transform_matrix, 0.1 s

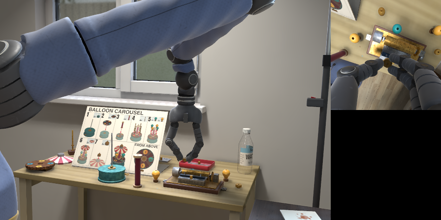R 758 -317 115, 1 1 -100, 39 -92 0, 9, tips 0 -16 176, 15 16 178, -15 15 178. Camera -418 -803 446, 89 43 -14, 43 -90 2
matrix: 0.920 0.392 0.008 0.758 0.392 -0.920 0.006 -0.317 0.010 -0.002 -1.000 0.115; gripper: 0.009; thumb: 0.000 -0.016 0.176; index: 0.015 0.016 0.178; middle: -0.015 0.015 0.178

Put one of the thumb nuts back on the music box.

matrix: 0.921 0.389 0.008 0.758 0.389 -0.921 0.007 -0.316 0.010 -0.003 -1.000 0.108; gripper: 0.000; thumb: 0.000 -0.009 0.174; index: 0.015 0.009 0.176; middle: -0.015 0.010 0.176
